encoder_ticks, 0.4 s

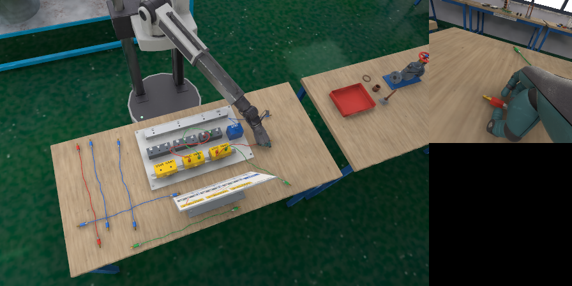R joints -26 72 277 -2 -26 40, 819 416 807, 6 43 -90, 100 -6 4, 9, tips 18 28 104, 18 68 105, 6 36 87, -9 31 79, -18 32 70. Torso joints 708. Base. Camera 1343 -264 2276, -38 23 -90, 36 93 9
1747,2869,277,2031,1750,2498,9,18,28,104,18,68,105,6,36,87,-9,31,79,-18,32,70,708,0,0,2048

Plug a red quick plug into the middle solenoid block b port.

1746,2859,282,2028,1760,2501,10,18,28,103,18,68,105,6,36,86,-9,31,78,-18,32,70,708,0,0,2048
